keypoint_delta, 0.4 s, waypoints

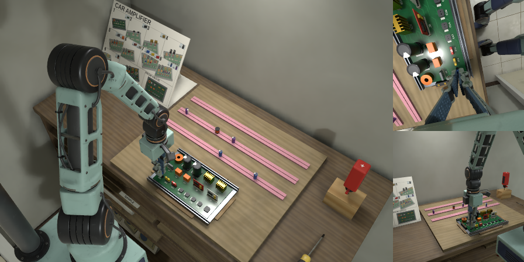R -126 1098 744, -1 100 0, -64 -1 -77, 4. Base. Camera 1170, 0 77 64, 100 0 0

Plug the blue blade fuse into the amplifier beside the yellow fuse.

R499502500500500497505500503
